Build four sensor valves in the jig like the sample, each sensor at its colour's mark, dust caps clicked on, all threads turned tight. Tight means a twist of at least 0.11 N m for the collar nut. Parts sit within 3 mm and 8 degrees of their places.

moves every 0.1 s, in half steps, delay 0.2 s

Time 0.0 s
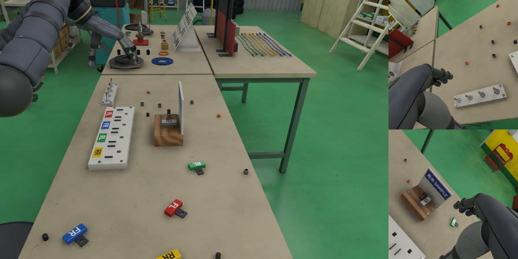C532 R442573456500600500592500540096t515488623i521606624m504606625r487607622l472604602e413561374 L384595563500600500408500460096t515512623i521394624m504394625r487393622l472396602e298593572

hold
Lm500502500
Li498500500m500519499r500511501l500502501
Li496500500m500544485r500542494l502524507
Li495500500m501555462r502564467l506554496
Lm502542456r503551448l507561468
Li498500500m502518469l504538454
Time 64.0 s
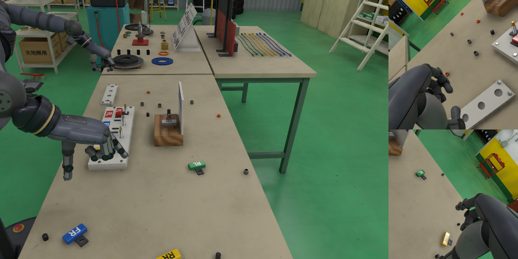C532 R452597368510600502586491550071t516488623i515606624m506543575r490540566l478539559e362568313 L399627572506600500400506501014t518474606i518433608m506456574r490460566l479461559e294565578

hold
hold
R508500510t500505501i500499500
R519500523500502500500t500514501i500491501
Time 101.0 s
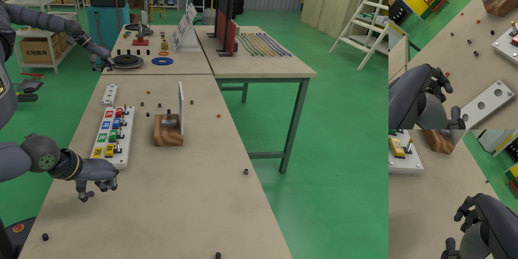C532 R443637386504600504567495574018t517524607i517570608m506543574r490540566l479539559e371573314 L399627572506600500400506501014t518474606i518433608m506456574r490460566l479461559e294565578

R447502407500460500500e429504501
R447506407502462501500
R445510406501462503500
R448520405499464502500
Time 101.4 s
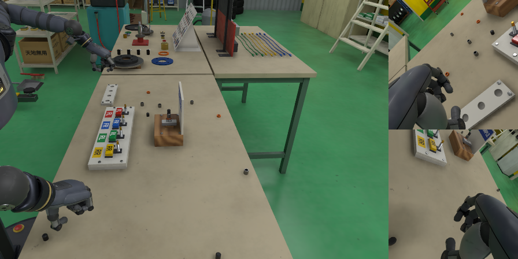C532 R433637366504600505544494590018t517524607i517570608m506543574r490540566l479539559e353573313 L399626572506600500400506501014t518474606i518433608m506456574r490460566l479461559e294565578

R450528406499468502500
R452536414498472503500
R457542425498476503500
R469540443499482502500
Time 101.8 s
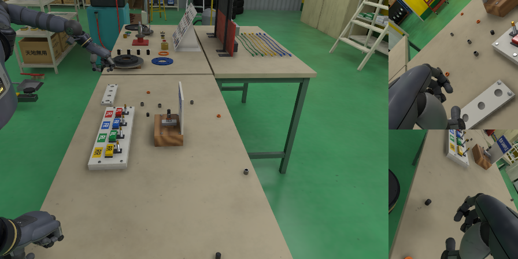C532 R422641346502600506522493597018t517524607i517570608m506543574r490540566l479539559e344574314 L399627572506600500400506501014t518474606i518433608m506456574r490460566l479461559e294565578

R480530464499490502500
R490518482499494502500
hold
hold
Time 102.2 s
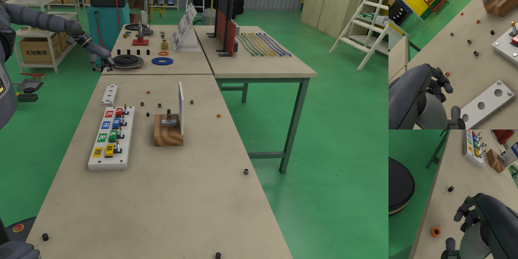C532 R415649335501600506511494599018t517524607i517570608m506543574r490540566l479539559e343574314 L399626572506600500400506501014t518474606i518433608m506456574r490460566l479461559e294565578

R491510504497502501500
R484522507e489506503
R484530507
R491530504
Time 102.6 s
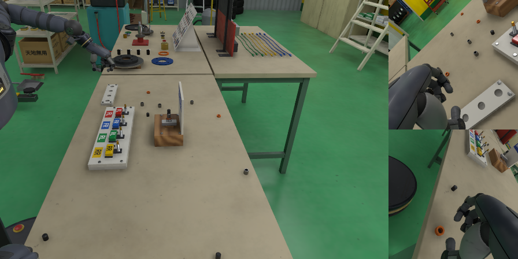C532 R414651335501600505511495599018t517524607i517570608m506543574r490540566l479539559e343574314 L399627572506600500400506501014t518474606i518433608m506456574r490460566l479461559e294565578

R497530501
R500526500
R500514500
hold
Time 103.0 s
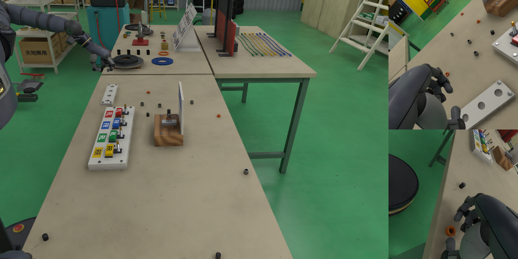C532 R413658336500600505511495599018t517524607i517570608m506543574r490540566l479539559e344576314 L399626572506600500400506501014t518474606i518433608m506456574r490460566l479461559e294565578

hold
Rt501505500i500494499
hold
Ri500494500
Rt500502500i501495500
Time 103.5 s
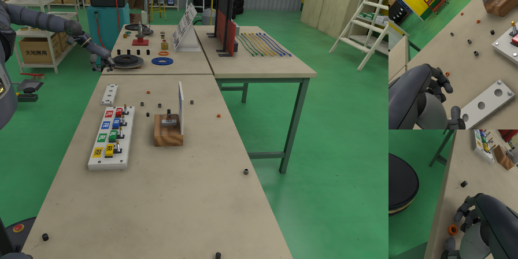C532 R412658336501600505511495599017t517524607i517569608m506543574r490540566l479539559e344576314 L399627572506600500400506501014t518474606i518433608m506456574r490460566l479461559e294565578

Ri501495500
Rt500502500i501495500
Rt500503500i500495500
Rt500504500i500495500
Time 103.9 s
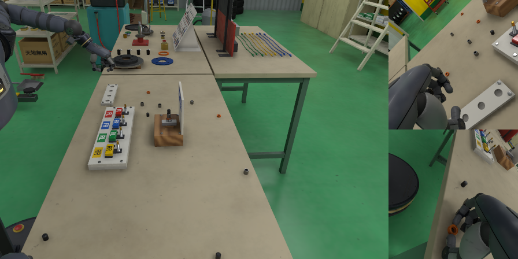C532 R412658336501600505511495599009t517529607i518562608m507543574r490540566l479539559e344576314 L399627572506600500400506501014t518474606i518433608m506456574r490460566l479461559e294565578

Rt500500499i500499499
Rt501503498i501497498m500500498r500500498l500500499
Rt501504498i501496497m500500497r500500497l500500497
Rm500500497l501500497
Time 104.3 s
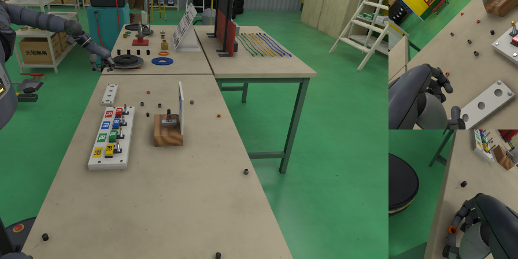C532 R412658336501600505511495599006t517530607i518559609m507543574r490540566l479539559e344576314 L399627572506600500400506501014t518474606i518433608m506456574r490460566l479461559e294565578

R500496500t500504498i501494497m500500497r500500497
R500490500m500500497r500500497l501501498
R499480502m500500497l500500498
R501470503m500500497r500500497l500500498
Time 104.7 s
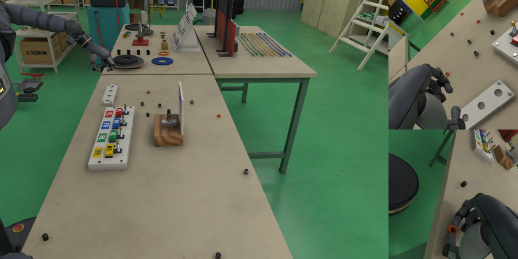C532 R412658336501600505511495599005t518532607i518559608m507543570r490540563l479539556e344576314 L399627572506600500400506501014t518474606i518433608m506456574r490460566l479461559e294565578

R502454513m500500497l500500498
R507438527500498500500m500500497r500501497l500501498
R512432549
R519438573500496500500m500501498r500501498l500501498
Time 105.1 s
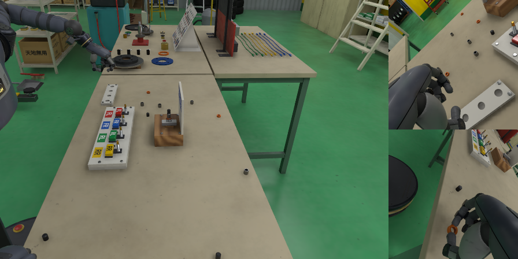C532 R413650338501600505511495599004t518532607i518559608m507543566r490540559l479540553e341574315 L399626572506600500400506501014t518474606i518433608m506456574r490460566l479461559e294565578

R523452589
R527466598500496500500e535504493
R526480603502496501500m500501499r500501499l500501499
R527488606502496501500
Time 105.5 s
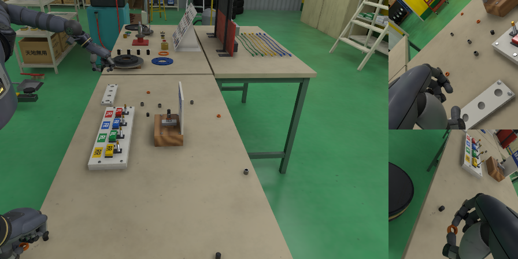C532 R416638351501600505509495599005t518532607i518559608m507544564r490541557l478541551e342572314 L399627572506600500400506501014t518474606i518433608m506456574r490460566l479461559e294565578

R525494604500494500500
R527498606500494500500r499502499
R526500607503496499500
R526500607503496499500
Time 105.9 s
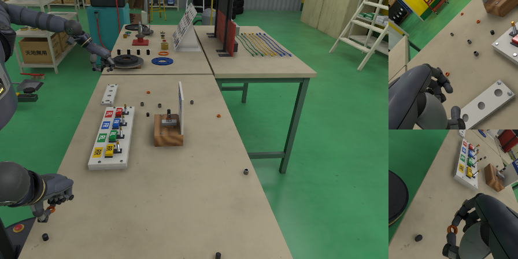C532 R422635373500600504505496600005t518532607i518559608m507545563r490542556l478542551e356573313 L399626572506600500400506501014t518474606i518433608m506456574r490460566l479461559e294565578

R525500604501494498500
R527500606
R527502606501496498500
R527502606500494500500e614506544
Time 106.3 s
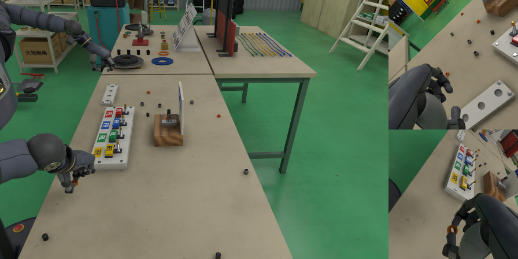C532 R428635396500600505501495600005t518532607i518559608m507545563r489543556l478542550e377574315 L399626572506600500400506501014t518474606i518433608m506456574r490460566l479461559e294565578

R527500606500494500500e610500553
R527500606501496498500
R525504604501496498500
R525506604
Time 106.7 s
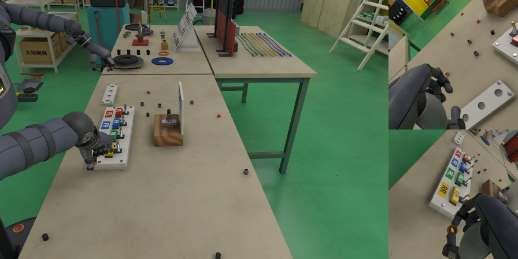C532 R434636419499600504497496600005t518532607i518559608m507545563r489543556l478542550e401576324 L399626572506600500400506501014t518474606i518433608m506456574r490460566l479461559e294565578

R526510600501498498500
R523512589501498498500
R517510571t499504497e548502560
R514508551e533498546
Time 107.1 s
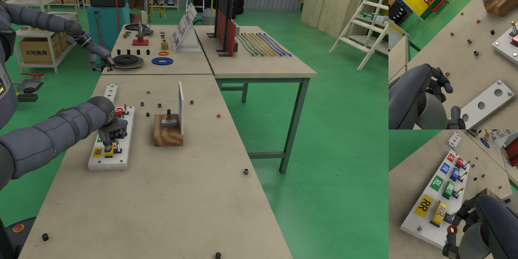C532 R439637441499600504495496600005t518532607i518559608m507545563r489543556l478542550e420577340 L399627572506600500400506501014t518474606i518433608m506456574r490460566l479461559e294565578

R508504529
R504502509502498501500
hold
hold
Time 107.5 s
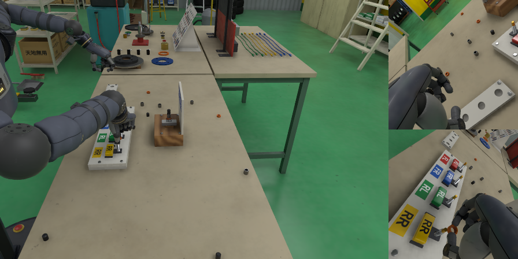C532 R442639453500600504494496600005t518532607i518559608m507545563r489543556l478542550e428578351 L399627572506600500400506501014t518474606i518433608m506456574r490460566l479461559e294565578

R498500499
R496502500
R489508498
R488512497
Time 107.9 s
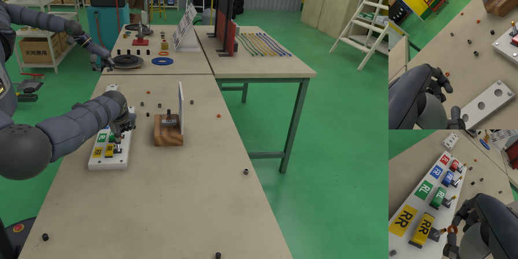C532 R442639453499600505493495600005t518532607i518559608m507545563r489543556l478542550e428578351 L399627572506600500400506501014t518474606i518433608m506456574r490460566l479461559e294565578

R494516499
R498518499
R500522500
R500524500
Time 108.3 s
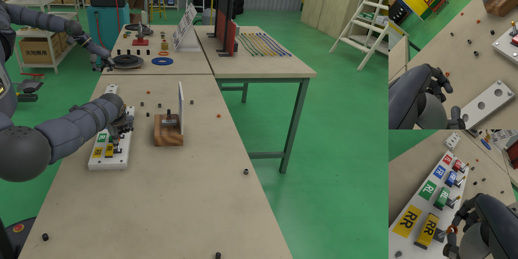C532 R440641453499600505494495600005t518532607i518559608m507545563r489543556l478542550e428579351 L399626572506600500400506501014t518474606i518433608m506456574r490460566l479461559e294565578

R500528500
R500528500
R500524500t499503498
R500518500
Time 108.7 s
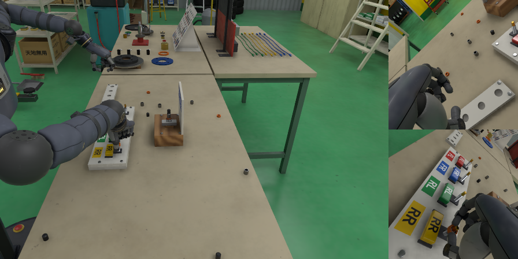C532 R440646453499600505493495600005t518532607i518559608m507545563r489543556l478542550e428582351 L399627572506600500400506501014t518474606i518433608m506456574r490460566l479461559e294565578

R500512500
R500508500
hold
hold
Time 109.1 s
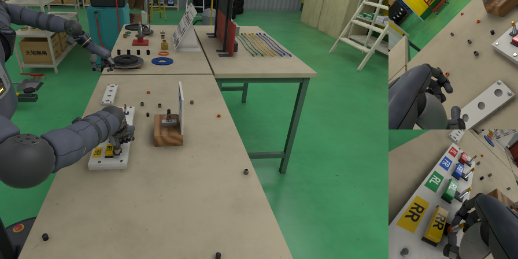C532 R440651453499600505493495600005t517532607i518559608m507545563r489543556l478542550e428584352 L399627572506600500400506501014t518474606i518433608m506456574r490460566l479461559e294565578

R500502500500502500500t500502499i501497499 L512500503500502500500t499502500i499498500
Rt500500501i500499500 L527500509500506500500
Rt500498500i500501500 L547500515500514500500
R501500498t500497500i499503500 L565500521500520500500
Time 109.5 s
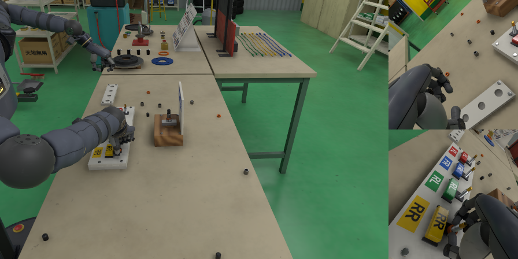C532 R440651453499600505494495600005t517532607i519559608m507545563r489543556l478542550e428584352 L400626572506600500400506502015t517474606i517432608m506456574r490460566l479461559e295565578

R501492498501498498500t500495501i499504500 L580500526500528500500
R500480500t500494501i499508500m500499503r500499502l500499501 L588500528500534500500
R500458500t500497499i499506499m500499507r501496504l501498505e500474496 L592504530501538498500
R501438498500502500500i500503499m500498507r500499505l500498504 L592510530503540499500
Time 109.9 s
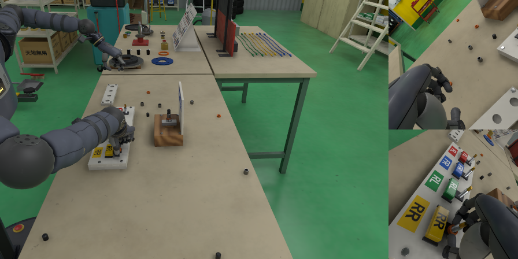C532 R440650453500600506494494600011t517528607i518563609m507545563r489543556l478542550e428583351 L415627577505600499402505519017t517475606i517431608m506456574r490460566l479461559e313573585

R501420487500510500500m500499507r500499503l501498506 L588522528503542499500
R502412471500518500500m500500505r500501505 L582538527500542500500
R508422441500526500500l501499504 L573556523500540500500e610534485
R509442416500532500500 L560568520501536498500
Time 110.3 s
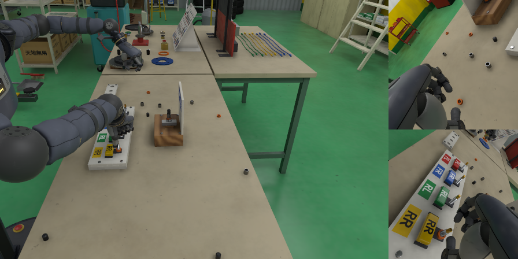C532 R441636451500600506498494600014t517526606i517568608m507543572r490541561l478539556e425575346 L434630583504600497412505548017t517475606i517431608m506456574r490460566l479461559e338583586

R511462401500536500500r500500502 L546570517503530499500
R511478394499540502500 L533566511503524499500
R512488392499544502500r500499501 L521550508501514498500
R512494392500546500500r500499501 L512534507501508498500
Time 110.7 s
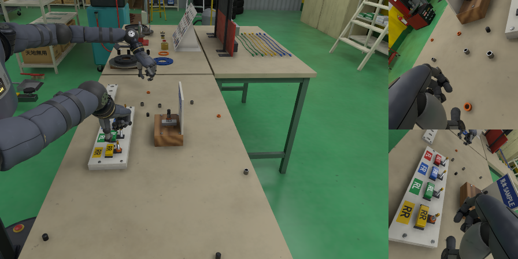C532 R442625436502600506519494598015t517526606i517568608m507544574r490541564l479539559e414572334 L446643586504600496426506567017t517475606i517431608m506456574r490460566l479461559e354588582

R512498392500546500500 L504516505
R512500392500546500500
R514500393500544500500 L500500500
R514500393499542502500
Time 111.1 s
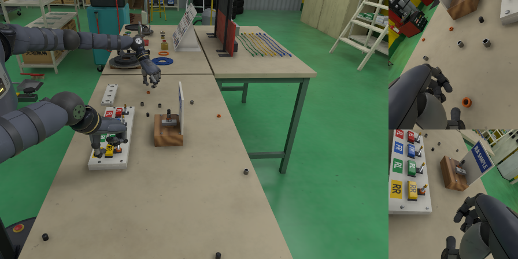C532 R445623413504600505550494586015t517526606i517568608m507544574r490540566l479539559e393573320 L449651588504600496431506572017t517475606i517431608m506456574r490460566l479461559e362592578

R514504393499540502500e415510481 L500500500
R514506393498538499500e421512487 Le498504499
R512508400498532499500e433508492
R511510413500526500500e448502496
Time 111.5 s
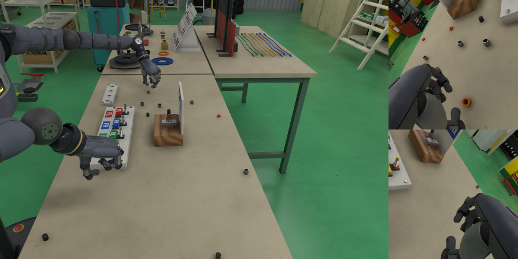C532 R448624390505600504575494566015t517526606i517568608m507544574r490540566l479539559e373575314 L449651588504600496431506572017t517475606i517431608m506456574r490460566l479461559e362593579

R507514434499516502500e464502497
R506508456498510499500e479504499 Le503494502
R503504480
hold
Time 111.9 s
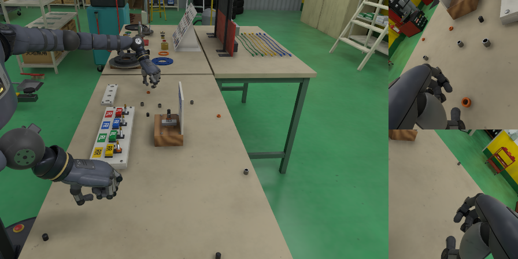C532 R450626371505600503586494550015t517526606i517568608m507544574r490540566l479539559e361576313 L449651588504600496431506572017t517475606i517431608m506456574r490460566l479461559e362593578

R500500500
R500500500
L498502499
L494512494
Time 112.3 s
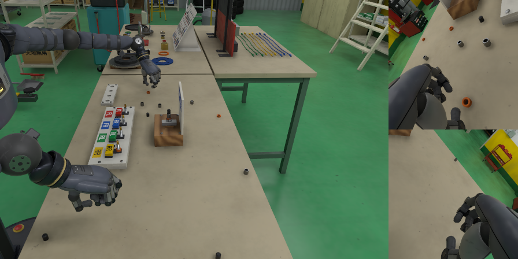C532 R450626368506600503587494549015t517526606i517568608m507544574r490540566l479539559e359576313 L449650588504600496431506572017t517475606i517431608m506456574r490460566l479461559e362592579

L492522490
L491528492
L493526496
L497522498
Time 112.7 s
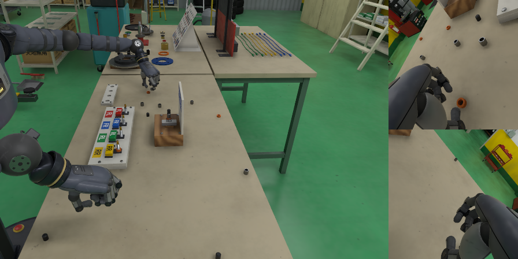C532 R450626368506600503587494549015t517526606i517568608m507544574r490540566l479539559e359576313 L447654586504600496431506572017t517475606i517431608m506456574r490460566l479461559e360594579

L501516498
L500510500
L500504500
hold
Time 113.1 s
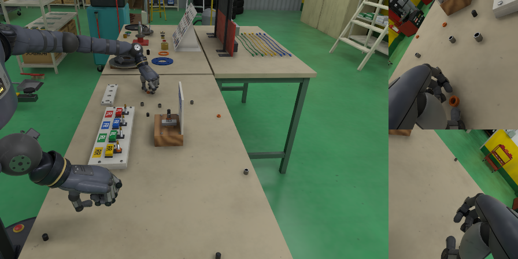C532 R450626368506600503587494549015t517526606i517568608m507544574r490540566l479539559e359576313 L447658586504600496431506572017t517475606i517431608m506456574r490460566l479461559e360595578

hold
Lt501495500i501505500
hold
Li501505500
Li500505500
Li500505500
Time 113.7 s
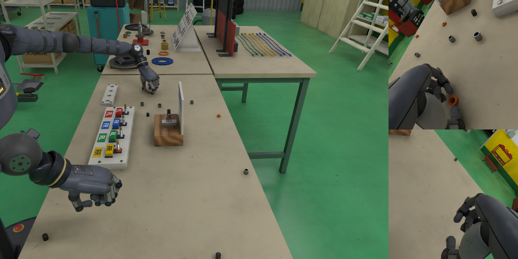C532 R450626368506600503587494549015t517526606i517568608m507544574r490540566l479539559e359576313 L447658586504600496431506572012t517472606i518434608m506456574r490460566l479461559e360596578

Lt500499500i500505500
Lt500497500i501505500
Lt500501500i500501499
Lt500498499i500503498m500500499r500500499l500500499
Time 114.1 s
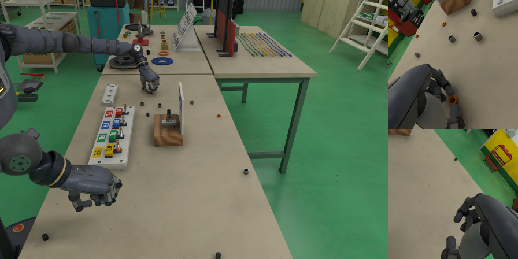C532 R450626368506600503587494549015t517526606i517568608m507544574r490540566l479539559e359576313 L447658586504600496431506572007t518470606i518439608m506457574r490460566l479461559e360596578

Lt501496498i501504497m500500497r500500497l501500497
L500498500
L500490500t500496499i501505498m500500497r500500497
L500478500t499497499m500500497r500500497l500500498
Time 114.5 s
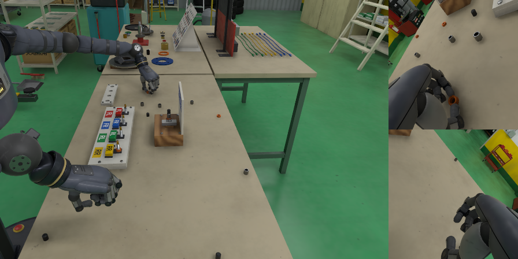C532 R451626368506600503587494549015t517526606i517568608m507544574r490540566l479539559e359576313 L447658586504600496431506572006t518469606i518440608m506456573r491460565l479461558e360596578

L498468499500502500500t499499500i500504499m500500497l500500498
L498454492499506502500m500500497
L496438479499510502500r499499499l500499499
L495432459500514500500e481468512
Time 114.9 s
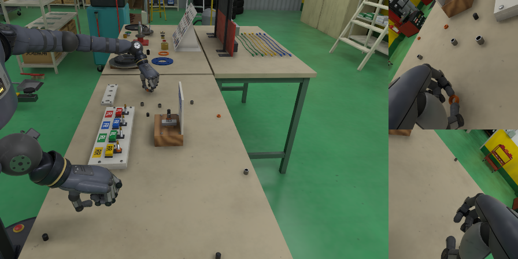C532 R451626368506600503587494549015t517526606i517568608m507544574r490540566l479539559e359576313 L447654586504600496431506572005t518468606i518440608m506456569r491460561l479461555e359594579

L488436439500516500500
L484448420500520500500
L481464409500522500500
L482478402499524502500
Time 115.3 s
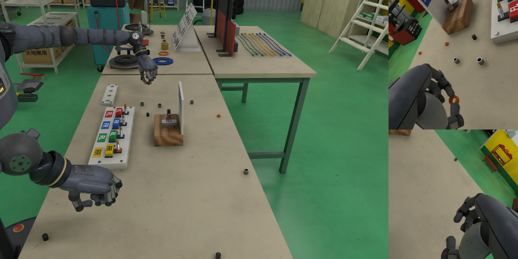C532 R451626368506600503587494549015t517526606i517568608m507544574r490540566l479539559e359576313 L446641578504600496438506579005t518468607i518440609m506456567r490459560l479460554e356588582

L482490400499524502500
L482498400497524501500e503500499
L482500400498524499500e508500498
L482500400500522500500e512504496
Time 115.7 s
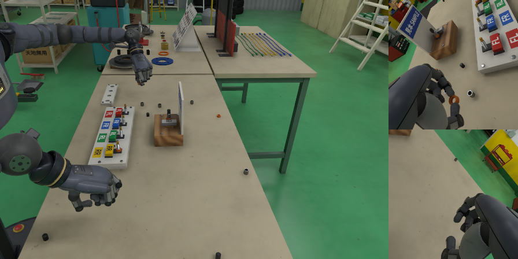C532 R451626368506600502587494549015t517526606i517568608m507544574r490540566l479539559e359576313 L441636555502600496455505589005t518468607i518440609m506456567r490459560l479460554e354587582

L480504399499520502500e516508493
L481508404497518501500e519508493
L484510415498514499500
L487510433500510500500
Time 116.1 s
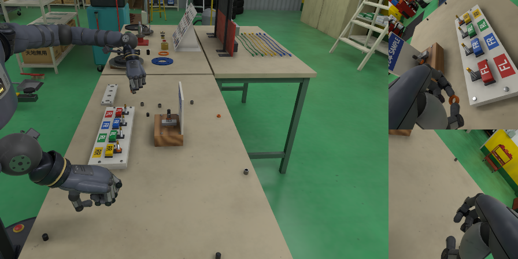C532 R451626368506600503587494549015t517526606i517568608m507544574r490540566l479539559e359576313 L437636533501600495469505595005t518468607i518440609m506456567r490459560l479460554e357588581

L490510454500508500500
L495508474
L497504489
hold
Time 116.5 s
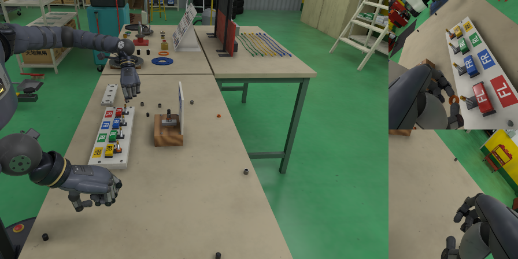C532 R450626368506600503587494549015t517526606i517568608m507544574r490540566l479539559e359577313 L434638521501600495476505597005t518468607i518440609m506456567r490459560l479460554e360590580

hold
hold
L497504501
L495510501499500502500
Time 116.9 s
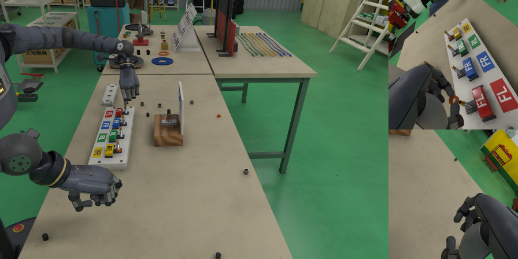C532 R450626368506600503587494549015t517526606i517568608m507544574r490540566l479539559e359577313 L434639519501600495476505597005t518468607i518440609m506456567r490459560l479460554e360590580

L495516501
L497520501
L500522500
L500522500
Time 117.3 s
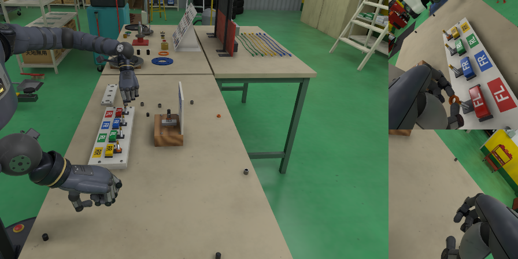C532 R450626368506600503587494549015t517526606i517568608m507544574r490540566l479539559e359577313 L433641520500600494476506597005t518468607i518440609m506456567r490459560l479460554e359591580

L500524500
L500528500
L500526500
L500522500
